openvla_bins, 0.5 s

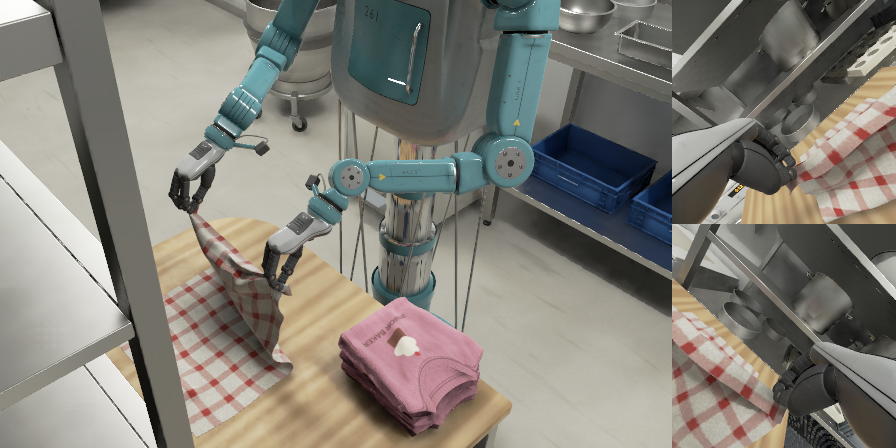R -295 -35 1411, -18 86 47, -72 21 -66, 0, tips 15 47 122, 20 54 124, 4 55 124. L -100 100 1243, -19 86 47, 72 -21 67, 0, tips 16 -43 123, 22 -57 125, 4 -56 125. Base. Camera 1848, 0 -78 -62

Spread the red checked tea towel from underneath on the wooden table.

154 139 168 140 136 117 0 128 128 128 128 128 128 128 128 128 154 139 167 140 137 116 0 128 128 128 128 128 128 128 128 128 128 128 128
